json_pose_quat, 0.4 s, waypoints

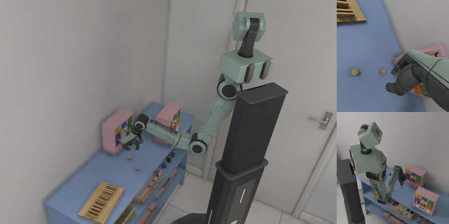R 449 335 92, 9 -38 -92, 55 79 -27, 19, tips 20 30 149, 20 83 150, 8 53 89, -14 49 79. Base. Camera -850 931 1375, 69 -44 -57, -49 -87 8
{"arm": {"position": [0.449, 0.335, 0.092], "rotation": [0.096, 0.276, 0.941, -0.171], "gripper": 0.019, "thumb": [0.020, 0.030, 0.149], "index": [0.020, 0.083, 0.150], "middle": [0.008, 0.053, 0.089], "ring": [-0.014, 0.049, 0.079]}, "base": [0.000, 0.000, 0.000]}

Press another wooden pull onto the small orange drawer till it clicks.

{"arm": {"position": [0.456, 0.352, 0.073], "rotation": [0.008, 0.424, 0.905, -0.011], "thumb": [0.020, 0.029, 0.149], "index": [0.020, 0.082, 0.150], "middle": [0.008, 0.052, 0.089], "ring": [-0.013, 0.049, 0.079]}}
